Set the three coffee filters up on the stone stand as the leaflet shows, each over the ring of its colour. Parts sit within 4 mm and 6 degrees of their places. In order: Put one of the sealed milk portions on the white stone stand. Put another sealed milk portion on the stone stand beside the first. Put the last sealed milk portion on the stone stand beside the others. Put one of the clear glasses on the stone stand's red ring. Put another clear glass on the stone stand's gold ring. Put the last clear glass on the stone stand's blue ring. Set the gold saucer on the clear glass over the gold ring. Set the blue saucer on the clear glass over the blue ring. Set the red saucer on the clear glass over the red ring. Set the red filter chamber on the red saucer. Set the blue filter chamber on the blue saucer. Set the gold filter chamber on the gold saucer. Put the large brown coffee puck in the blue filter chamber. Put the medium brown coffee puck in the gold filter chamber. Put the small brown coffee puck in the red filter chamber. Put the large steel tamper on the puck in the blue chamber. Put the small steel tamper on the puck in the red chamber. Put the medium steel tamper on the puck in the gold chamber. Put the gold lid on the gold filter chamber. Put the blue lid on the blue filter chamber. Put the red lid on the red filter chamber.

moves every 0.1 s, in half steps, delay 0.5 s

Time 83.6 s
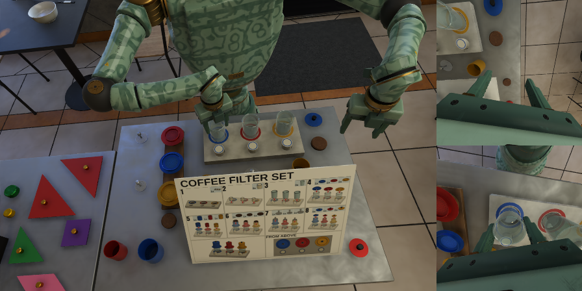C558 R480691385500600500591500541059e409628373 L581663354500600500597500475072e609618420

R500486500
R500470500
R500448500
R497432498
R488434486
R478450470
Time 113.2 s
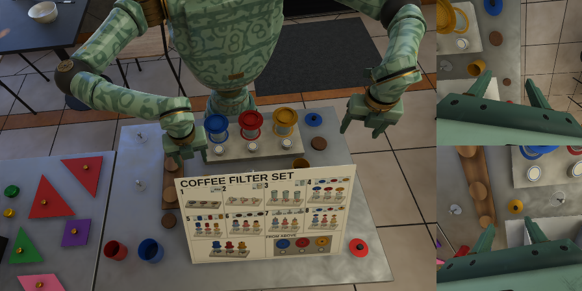C558 R462674342501600494598500518063e397616376 L581663354500600500597500475072e609618420

R416504425486512499500
R416506425486512499500
R418506423484512501500
R418508423486512502500
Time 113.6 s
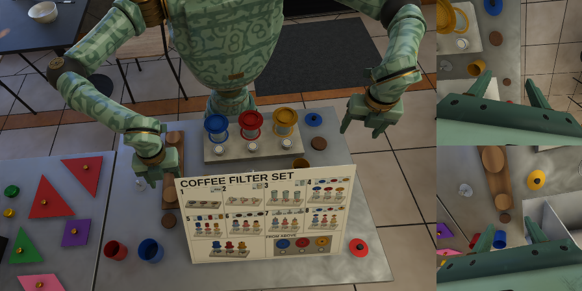C558 R444675325502599485599500510063e389617381 L581663354500600500597500475072e609618420

R416508425486512502500
R420510427486510502500
R431516436486510502500
R448522450489508501500
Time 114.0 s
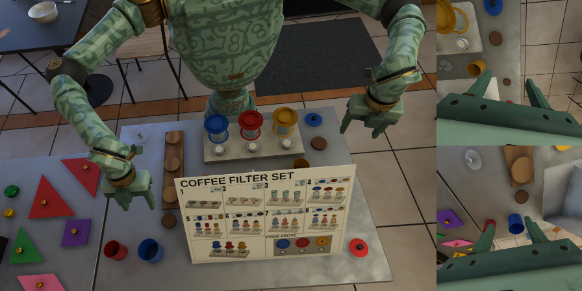C558 R427676309501597476600499501063e386619383 L581663354500600500597500475072e609618420

R468528470492504501500
R488528486494502501500
R501518496
R503508500
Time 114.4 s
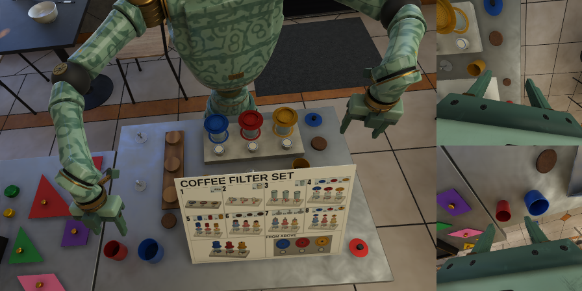C558 R409679293498594467600500493063e389622381 L581663354500600500597500475072e609618420

hold
hold
R500500500
hold
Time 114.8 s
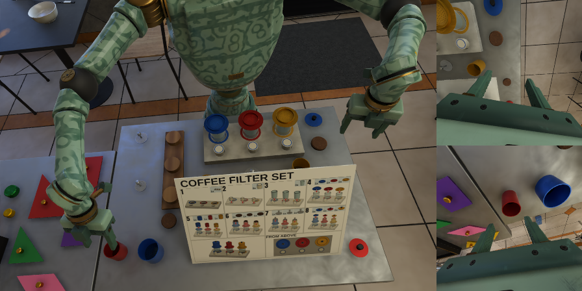C558 R403684287496593463600500490063e394625379 L581663354500600500597500475072e609618420

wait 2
R504506501
R508516499
R510530497
R510540497
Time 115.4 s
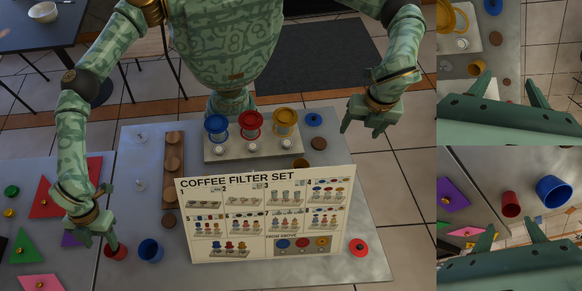C558 R403685287496593463600500490063e394626379 L581663354500600500597500475072e609618420

R506546499
R502544501
R500536503
R499524502500500500491
R500514500
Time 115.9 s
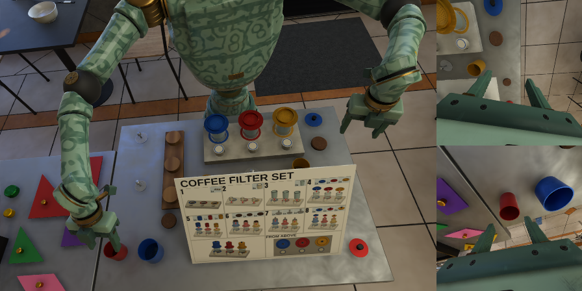C558 R405687287496593463600500490063e396627378 L581663354500600500597500475072e609618420

hold
hold
R499498502500500500487
hold
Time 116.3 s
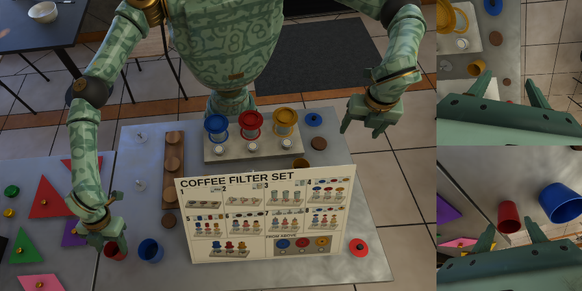C558 R406698287496593463600500490063e399631378 L581663354500600500597500475072e609618420

hold
hold
R500498500500500500493
R500498500500500500504
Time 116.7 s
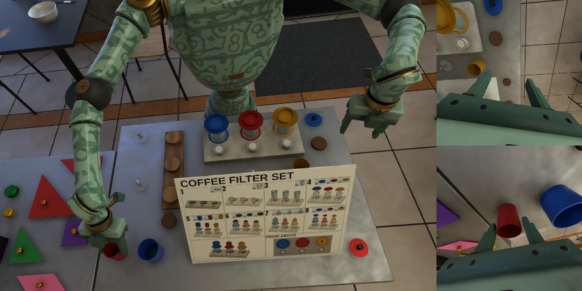C558 R406700287497593463600500490054e400632377 L581663354500600500597500475072e609618420

hold
hold
hold
hold
R500484503
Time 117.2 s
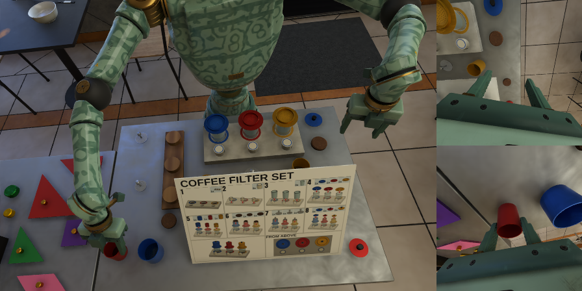C558 R406700287497593463600500490047e400632377 L581663354500600500597500475072e609618420

R505470506
R518456519500498500500e463472515
R539452535500494500500
R557454554500492500500
R574462568501490498500
R582464574501488498500
R584466575501488498500
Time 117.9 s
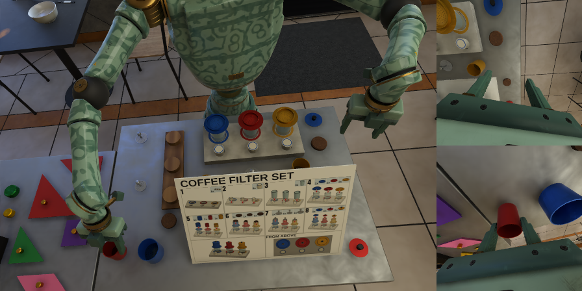C558 R406697287496593463600500490047e399631378 L581663354500600500597500475072e609618420

R582468577503488500500
R582468577503488500500
R584468575503488500500e498484499
R584470575501488498500e501480496
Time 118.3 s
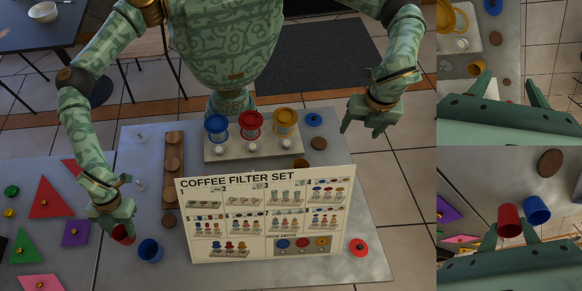C558 R417688297498593462600500495047e388626383 L581663354500600500597500475072e609618420

R585470576501488498500e511486489
R585472576502488501500e514490485
R585472576502488501500
R585472576501488498500
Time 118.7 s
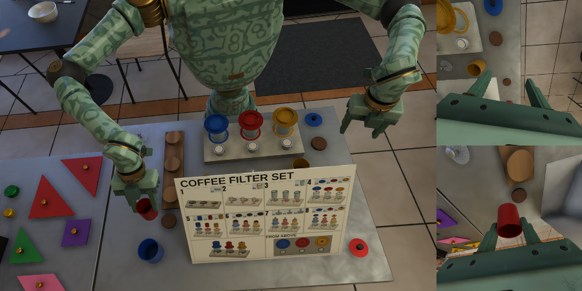C558 R434681313501593462600500504047e383623387 L581663354500600500597500475072e609618420

R587474577501488498500
R585474576500488500500
R585474576502488501500
R587476577503488500500
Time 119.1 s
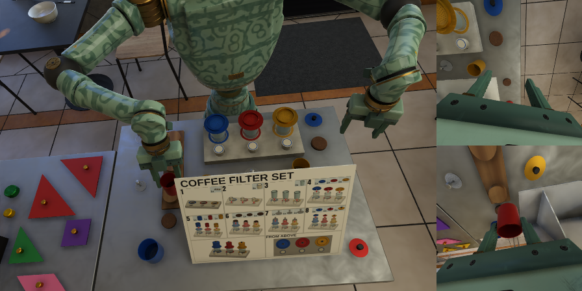C558 R451674329504593463599500512047e385620385 L581663354500600500597500475072e609618420

R585476576501488498500
R584476578500486500500
R584478578500486500500
R584480578501488498500
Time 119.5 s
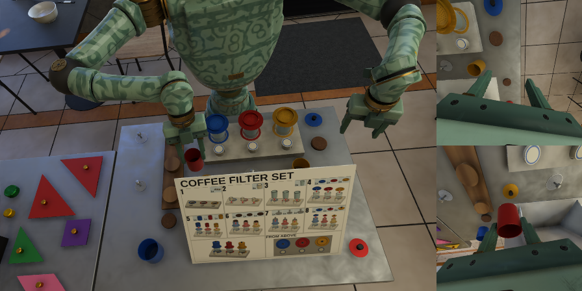C558 R468669345508592463598500521047e392617379 L581663354500600500597500475072e609618420

R584480578501488498500
R581482575500488500500
R571492565500490500500
R556502551501492498500
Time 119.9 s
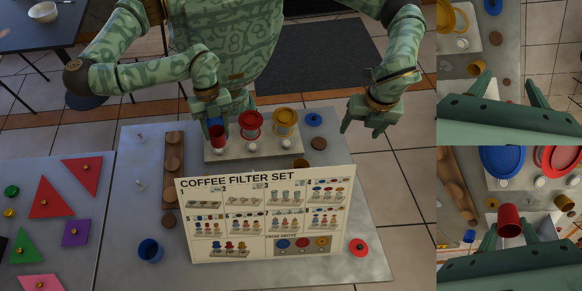C558 R485664362511593464596500529047e408612371 L581663354500600500597500475072e609618420

R532516530e541516499
R512524514
R504520505500498500500
R500508503
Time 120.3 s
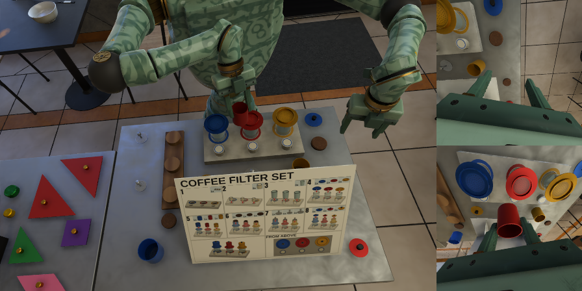C558 R503660378514593465593501537047e429604367 L581663354500600500597500475072e609618420

hold
R500500500
hold
hold
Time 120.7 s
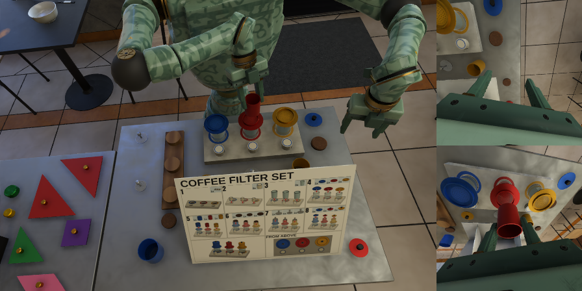C558 R511663385515593466591500540047e440605367 L581663354500600500597500475072e609618420

hold
R495512504
R491524505
R491530505
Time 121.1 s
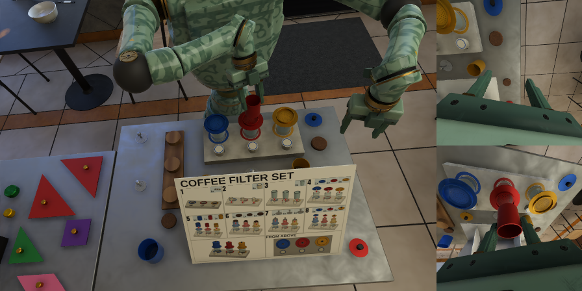C558 R511664385515593466591500541047e440606367 L581663354500600500597500475072e609618420

R495528504
R499522502
R500516500
R500512500
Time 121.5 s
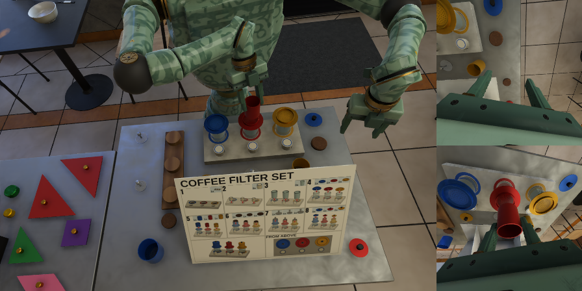C558 R510666386515593466591500541047e440607367 L581663354500600500597500475072e609618420

R499512502
R499510502
R499508502
hold
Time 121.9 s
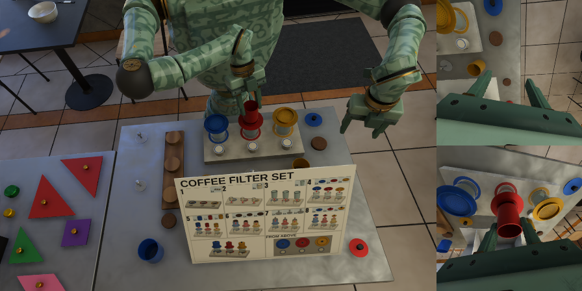C558 R509672386515593466591500541047e440611367 L581663354500600500597500475072e609618420

R500502500
hold
hold
R500500500500500500513
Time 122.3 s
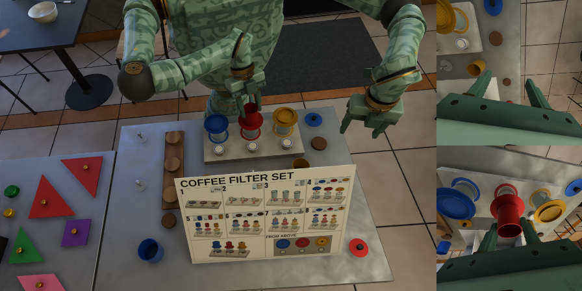C558 R509674386515593466591500541047e440613367 L581663354500600500597500475072e609618420

hold
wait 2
R499498502
R500486503
R499468502
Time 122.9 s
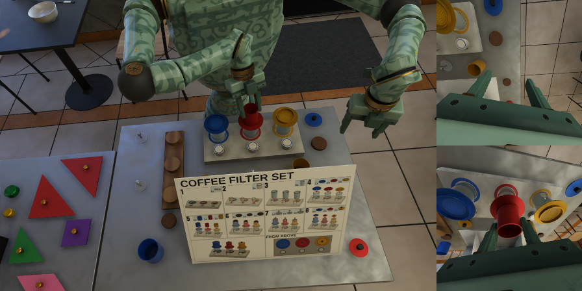C558 R509675386515593466591500541048e440614367 L581663354500600500597500475072e609618420

R500444500e497460500
R496424495e484446501
R482428478e463456502
R465442460500500500506
R450454441
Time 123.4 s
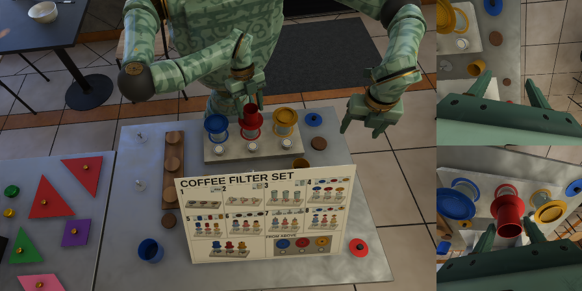C558 R509674386515593466591500541060e440613367 L581663354500600500597500475072e609618420

R439460425500502500506
R433464420
R433466420500500500505
R433468420
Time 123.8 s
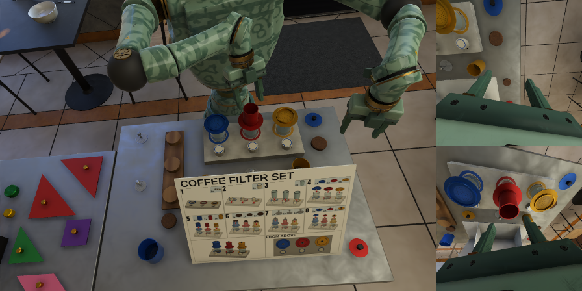C558 R508660384515593466591500541060e436604367 L581663354500600500597500475072e609618420

R433468417e430514524
R433468417e442516523
R431470419
R431472419
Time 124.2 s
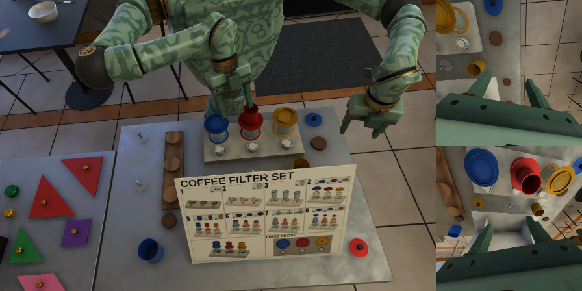C558 R496651369516593466591500541071e418602369 L581663354500600500597500475072e609618420

R433470417
R433472417
R431472419
R431474419
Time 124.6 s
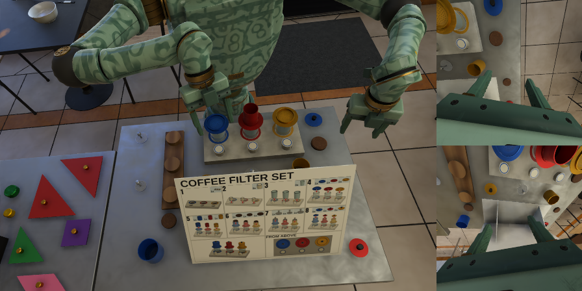C558 R484645354516593467591499542076e402605374 L581663354500600500597500475072e609618420

R433476417
R433484417
R433498420
R443528430
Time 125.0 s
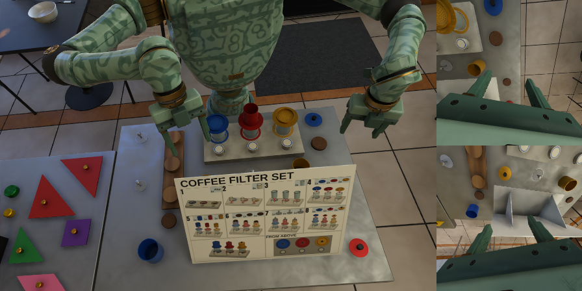C558 R470639336516593467591499542076e394607378 L581663354500600500597500475072e609618420

R454558442
R461580449
R464590455
R465596457
